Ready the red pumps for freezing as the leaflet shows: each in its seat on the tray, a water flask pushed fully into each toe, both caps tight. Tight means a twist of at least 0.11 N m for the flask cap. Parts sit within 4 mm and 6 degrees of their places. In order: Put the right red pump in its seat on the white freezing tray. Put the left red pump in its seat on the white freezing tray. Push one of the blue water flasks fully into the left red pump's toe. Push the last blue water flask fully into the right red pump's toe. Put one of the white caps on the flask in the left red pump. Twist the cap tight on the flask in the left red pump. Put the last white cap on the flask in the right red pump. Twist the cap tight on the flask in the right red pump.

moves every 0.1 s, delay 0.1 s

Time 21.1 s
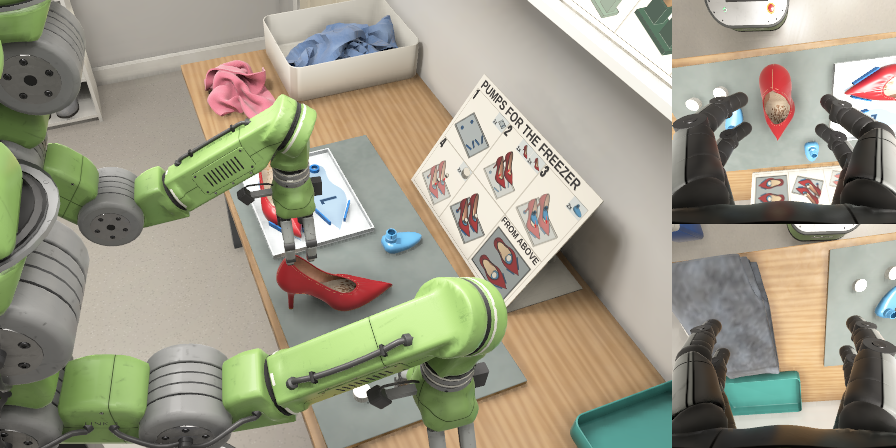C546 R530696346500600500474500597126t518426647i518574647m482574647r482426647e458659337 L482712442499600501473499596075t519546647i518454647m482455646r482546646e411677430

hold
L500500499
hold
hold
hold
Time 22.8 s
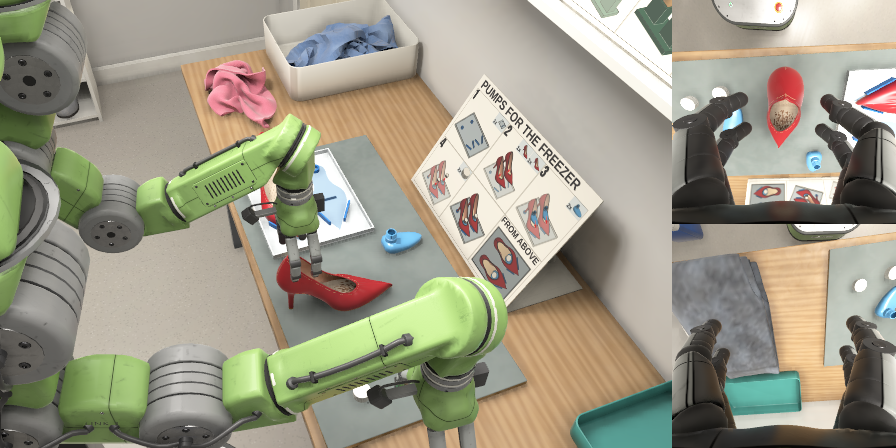C546 R530696346500600500474500597126t518426647i518574647m482574647r482426647e458659337 L482722442499600500472499596075t519546647i518454647m482455646r482546646e409682430

L499529500
L499520500t500494500i500505500m500506500r500494500
L499511500t500489500i500511500m500512500r500488500
L498505500t500488500i500512500m500513500r500488500
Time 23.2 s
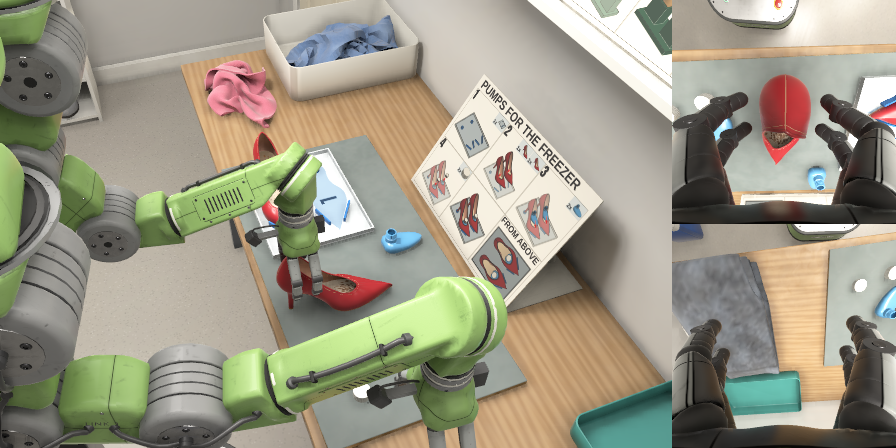C546 R530696346500600500474500597126t518426647i518574647m482574647r482426647e458659337 L482733442500600500471500596067t519541647i518458647m482459646r482541646e407686430

Lt500488500i500512500m500512500r500488500
L499500500t500489500i500512500m500511500r500488500
Lt500495499i500507499m500508499r500492499
Lt500485495i500523493m500525493r500477493
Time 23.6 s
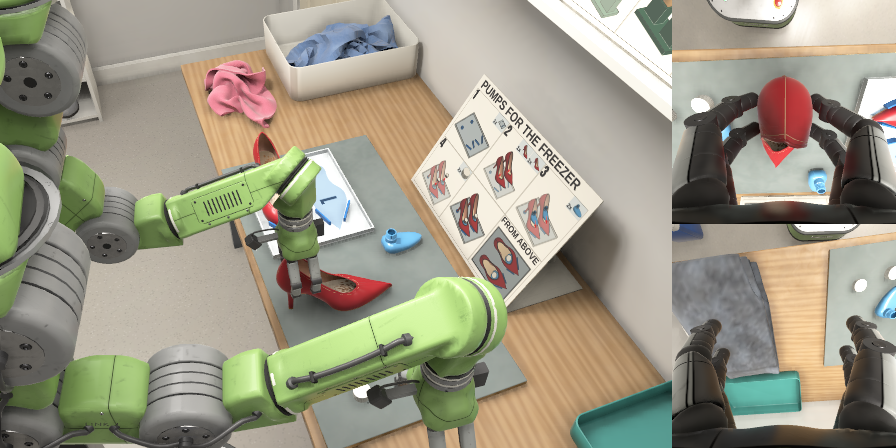C546 R530695346500600500475500597126t518426647i518574647m482574647r482426647e458659337 L482734442500600500471500596049t519532647i518467647m482466647r482533647e407686430

Lt500474490i500538485m500540484r500462485
Lt500471489i500540483m500543482r500459483
Lr500460483
Lt500473490
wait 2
L499489500
